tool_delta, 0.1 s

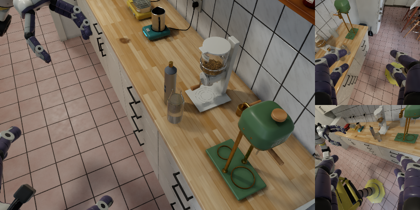R -221 512 220, 9 62 78, 78 44 -44, 202, tips 29 -117 235, 29 116 235, -29 116 235, -29 -116 235. L -345 618 800, 53 69 -48, -73 8 -68, 154, tips 29 93 235, 29 -86 235, -29 -86 235, -29 86 235. Camera 1116, -1 78 63, 100 1 0

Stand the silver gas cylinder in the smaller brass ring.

R500500500 L478457532506499494483t500492500i500511500m500511500r500489500
